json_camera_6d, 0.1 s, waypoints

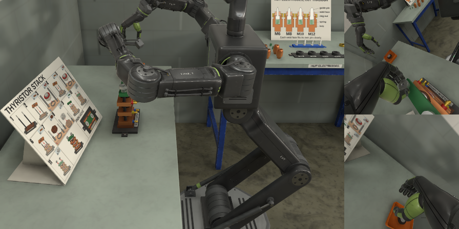R -193 -341 1596, -1 86 50, -100 1 -4, 42, tips 15 18 124, 21 75 125, 4 75 125, -13 76 121, -27 78 109. L -184 -158 1360, -7 85 51, -27 48 -84, 24, tips 19 -28 124, 20 -67 125, 3 -65 125, -12 -61 122, -28 -64 109. Base. Camera 755, 2 -86 -51
{"right": {"position": [-0.193, -0.341, 1.596], "rotation": [0.036, 0.504, -0.863, -0.999, 0.006, -0.038], "gripper": 0.042, "thumb": [0.015, 0.018, 0.124], "index": [0.021, 0.075, 0.125], "middle": [0.004, 0.075, 0.125], "ring": [-0.013, 0.076, 0.121], "little": [-0.027, 0.078, 0.109]}, "left": {"position": [-0.184, -0.158, 1.360], "rotation": [0.961, 0.197, -0.195, -0.268, 0.480, -0.835], "gripper": 0.024, "thumb": [0.019, -0.028, 0.124], "index": [0.020, -0.067, 0.125], "middle": [0.003, -0.065, 0.125], "ring": [-0.012, -0.061, 0.122], "little": [-0.028, -0.064, 0.109]}, "base": [0.000, 0.000, 0.000]}

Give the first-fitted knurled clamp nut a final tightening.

{"right": {"position": [-0.193, -0.341, 1.597], "rotation": [0.039, 0.506, -0.862, -0.999, 0.007, -0.041], "gripper": 0.042, "thumb": [0.015, 0.018, 0.124], "index": [0.021, 0.075, 0.125], "middle": [0.004, 0.075, 0.125], "ring": [-0.013, 0.076, 0.121], "little": [-0.027, 0.078, 0.109]}, "left": {"position": [-0.184, -0.158, 1.361], "rotation": [0.965, 0.185, -0.184, -0.252, 0.485, -0.838], "gripper": 0.010, "thumb": [0.012, -0.064, 0.106], "index": [0.020, -0.044, 0.117], "middle": [0.005, -0.054, 0.120], "ring": [-0.012, -0.061, 0.122], "little": [-0.028, -0.064, 0.109]}, "base": [0.000, 0.000, 0.000]}
